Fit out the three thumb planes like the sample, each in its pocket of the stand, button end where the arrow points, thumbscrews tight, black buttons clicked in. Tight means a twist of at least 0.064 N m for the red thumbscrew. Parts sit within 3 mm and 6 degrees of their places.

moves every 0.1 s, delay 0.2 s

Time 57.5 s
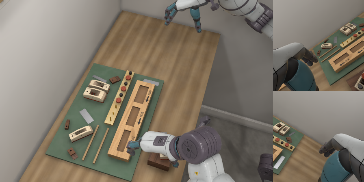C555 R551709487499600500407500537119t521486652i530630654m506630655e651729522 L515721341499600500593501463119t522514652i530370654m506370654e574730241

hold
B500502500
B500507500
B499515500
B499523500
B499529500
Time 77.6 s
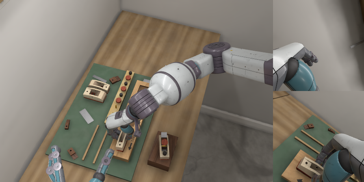C555 R486764381515599496405515526023t522535653i530577654m506578655e587726454 L464677323504483598600500496119t522514652i530370654m506370654e561763220

R504504497506499508500
R503503498504499508500e507501503
R502503499502500505500
R501504499501500502500
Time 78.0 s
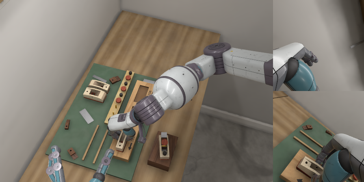C555 R486765381505600503404504526023t523534653i530578654m506577654e590727454 L464677323504483598600500496119t522514652i530370654m506370654e561763220

R500504500
R499500500500500500500
hold
hold
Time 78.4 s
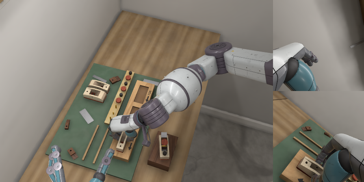C555 R487766380502600505404500526023t523534653i530578654m506577654e590727455 L465677323504483598600500496119t522514652i530370654m506370654e561763220

hold
hold
hold
R499499501499499498500
R499497501498499495500
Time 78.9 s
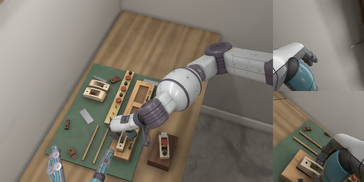C555 R486765380502600505404500527023t523534653i530578654m506577654e590727455 L464677323504483598600500496119t522514652i530370654m506370654e561763220

R497494501497499492500
R497493501496499490500
R497493501496499491500
R498494501497499493500
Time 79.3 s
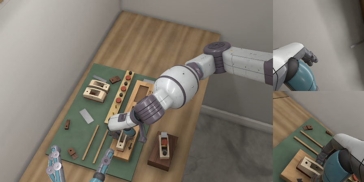C555 R486764381512599501404511525023t522534653i530578654m506578654e587725454 L464677323504483598600500496119t522514652i530370654m506370654e561763220

hold
hold
Rt499516496i499490497m501493497
hold
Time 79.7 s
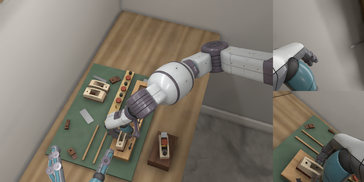C555 R486762381518598499404518524023t522534653i530578654m506578654e585724454 L464677323504483598600500496119t522514652i530370654m506370654e561763220

R500500499500500499500
R500502499501501498500
R499504499503502498500
R499506500503502499500
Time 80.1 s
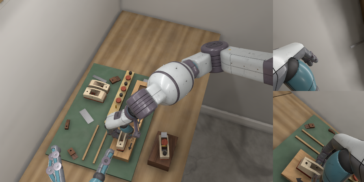C555 R486763381520598500405519525023t521534653i529577654m506578654e584724453 L464677323504483598600500496119t522514652i530370654m506370654e561763220

R499505500
R500504503501500501500
R500502503502500502500
R501502501504500505500
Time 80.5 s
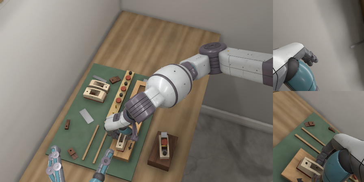C555 R485764381520598502405519526023t521534653i529577654m506578654e583725452 L464677323504483598600500496119t522514652i530370654m506370654e561763220

R503502497507500507500
R504503496507500508500
R504503497505500508500
R503503499e506500503
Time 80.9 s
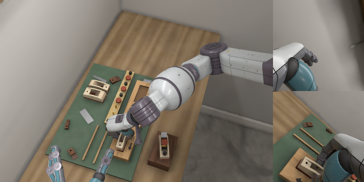C555 R486765381511599509404508528023t522534653i529577654m506577654e584726452 L464677323504483598600500496119t522514652i530370654m506370654e561763220

R502503499e503499502
R500502500e501499501
R500503499500499500500e501501501
hold
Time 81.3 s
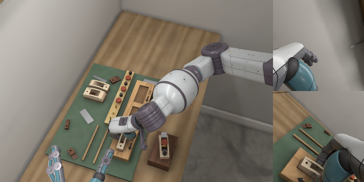C555 R487766381507599511404504528023t522534653i529577654m506577654e586726453 L464677323504483598600500496119t522514652i530370654m506370654e561762220

R500501500
R500500500
hold
hold
hold
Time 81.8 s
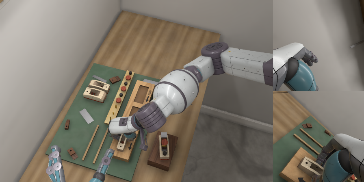C555 R487766381506599511404503527023t522534653i529577654m506577654e586726453 L464677323504483598600500496119t522514652i530370654m506370654e561763220

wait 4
Ri500491498m500494498
Rt500508498i500496499m500497499
Rt500499500i500500499m500499500
Ri500501500m500501500
hold
Rt500500499i500501500m500501500
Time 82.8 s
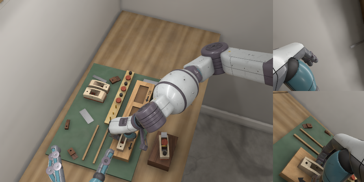C555 R487766380506599511404503527026t522532653i529579654m506578654e586726453 L464677323504483598600500496119t522514652i530370654m506370654e561763220

Rt500499500i500501500m500502500
Rt500495500i500506500m500507500
Rt500492500i500509500m500510500
Rt500494500
Rt500498500
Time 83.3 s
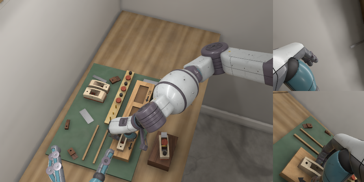C555 R487766380507599511404503527036t522528653i529584654m506585654e586726453 L464677323504483598600500496119t522514652i530370654m506370654e561762220

Rt500501500i501502500
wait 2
R500499500i500501500m500501500
R500495500t500496500i500504500m500505500
R499489501t500493500i500508500m500508500
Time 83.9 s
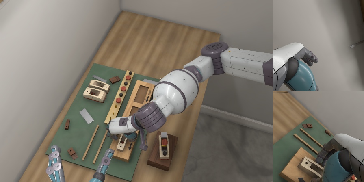C555 R487766380507599511404503527043t522526653i530589654m506589654e586726453 L464677323504483598600500496119t522514652i530370654m506370654e561762220

R496482507t500490500i500510500m500510500
R492476514499501501500t500489500i500511500m500511500
R485476526498501501500t500488500i500511500m500511500
R479479537498501501500t500488500i500511500m500511500e505482516
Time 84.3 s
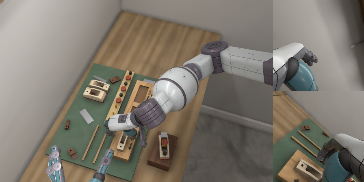C555 R485760383506599511404503527063t521517653i530600654m506600654e585723454 L464677323504483598600500496119t522514652i530370654m506370654e561762220

R475483545498501502500t500488500i500511500m500511500e508481517
R473488548498501503500t500489500i500511500m500511500e510484515
R472494550498501503500t500489500i500511500m500511500e510489513
R472499551497501502500t500489500i500511500m500511500e509491511
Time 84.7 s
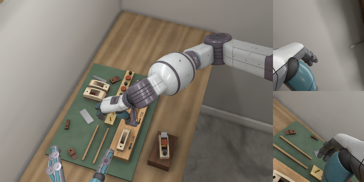C555 R475752400504600508404501529091t521502653i530614655m506614655e587716460 L464677323504483598600500496119t522514652i530370654m506370654e561762220

R473504550497501502500t500489499m500511500e508494508
R472506550498501503500t500492499i500504500m500509500e506495506
R473513549498501503500i500504500e505498503
R474519547498501503500e503501501
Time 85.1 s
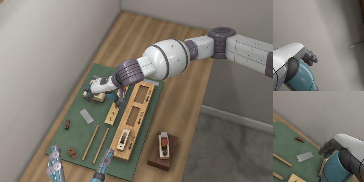C555 R462753423501600504405500530119t521488652i530626655m506628655e590713464 L464677323504483599600500496119t522514652i530370654m506370654e561762220

R477522542498501503500i500502499e501503499
R481525535499501503500e500505498
R487521522
R493515512500501502500
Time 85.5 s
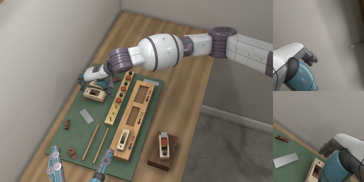C555 R454761438499600501405499531119t521487652i530625655m506629655e590714464 L464677323504483599600500496119t522514652i530370654m506370654e561763220

hold
R500504501
hold
hold
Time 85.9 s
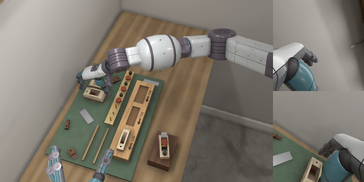C555 R452765441497600501405497532119t521487652i530623656m506629655e590715463 L464677323504483598600500496119t522514652i530370654m506370654e561763220

hold
hold
R500504499
R500508499
R500511499 L500500500
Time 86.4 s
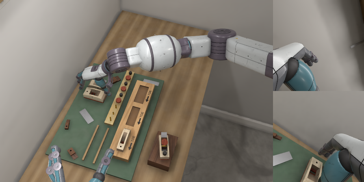C555 R452765441497600501405497532119t521487652i530623656m506629655e590715463 L464677323504483598600500496119t522514652i530370654m506370654e561763220

R499510500
R499510499
R499510499
R499509499
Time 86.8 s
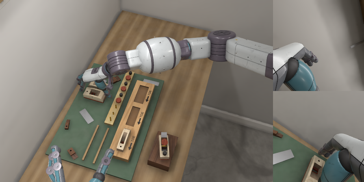C555 R452769441497600501405497532119t521487652i530623656m506629655e590717462 L464677323504483598600500496119t522514652i530370654m506370654e561763220

R500506500
R500503500
hold
hold
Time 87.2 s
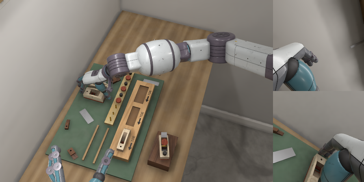C555 R451772440497600501405497532119t521487652i530623656m506629655e590718461 L464677323504483598600500496119t522514652i530370654m506370654e561763220

Rt500505501i500503499m500499500
Rt500508501i500500499m500495500
Ri500500499
Rt500505500i500501499m500495500
Rt500505500i500508498m500495500
Rt500505500m500495500
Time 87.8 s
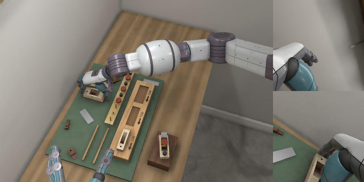C555 R451772440497600501405497532106t521495653i530619657m506625655e590718461 L464677323504483598600500496119t522514652i530370654m506370654e561763220

Rt500505500m500495500
Rt500499500m500495500
Rm500495500
Rt500504500i500499500m500499500
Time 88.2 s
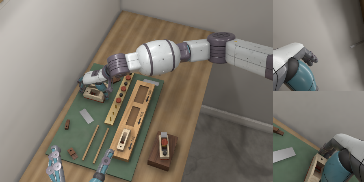C555 R451772440497600501405497532103t522500653i530626655m506619655e590718461 L464677323504483598600500496119t522514652i530370654m506370654e561763220

Rt500512501i500495501m500499500
Rt500518501i500492502m500497500
Rt500517501i500494501m500493500
Rm500492500
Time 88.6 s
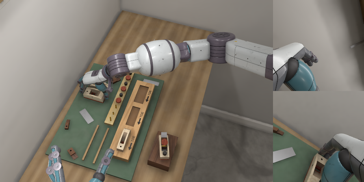C555 R451772440497600501405497532098t522502653i530621656m506619655e590718461 L464677323504483598600500496119t522514652i530370654m506370654e561763220

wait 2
R500497500
R501491500
R501480500500499500500
R503469499500497500500e501485509
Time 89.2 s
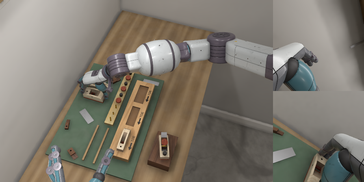C555 R451771440497600501405497532096t521502654i530619657m506617655e590718461 L464677323504483598600500496119t522514652i530370654m506370654e561763220

R505457499500495500500e502479512
R508450500500493499500e503476514
R511451500499491499500
R513458500499489499500
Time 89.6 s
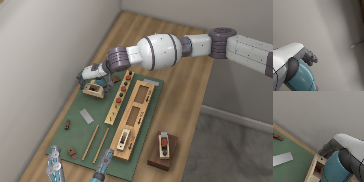C555 R453755440497600501403497526096t521502654i530619657m506617655e591710466 L464676323504483598600500496119t522514652i530370654m506370654e561762220

R516471501499486498500
R519484501498483498500
R523495500498481498500
R524498500498481498500
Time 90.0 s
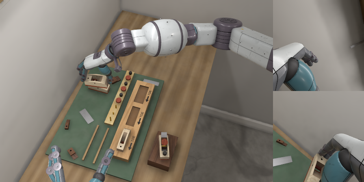C555 R460742440499600500400499507096t521502654i530619657m506617655e596704471 L464677323504483598600500496119t522514652i530370654m506370654e561762220

R524499499497481499500
R524500499497480499500
R524501500497480499500
R523500500497480498500
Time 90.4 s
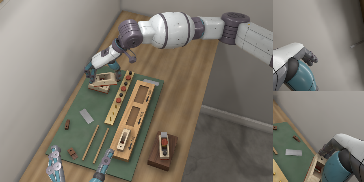C555 R469742439500600498401499483096t521502654i530619657m506617655e604702475 L464677323504483598600500496119t522514652i530370654m506370654e561763220

R524500500497480498500
R524500499497480499500
R524500500497480499500e511496504
R524500500497480499500
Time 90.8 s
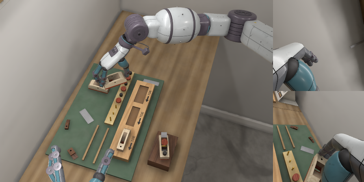C555 R480742439502600495412500453096t521502654i530619657m506617655e610701477 L464677323504483598600500496119t522514652i530370654m506370654e561762220

R524500500497480499500
R524502499497480499500
R523500500496480499500
R523500500496480499500
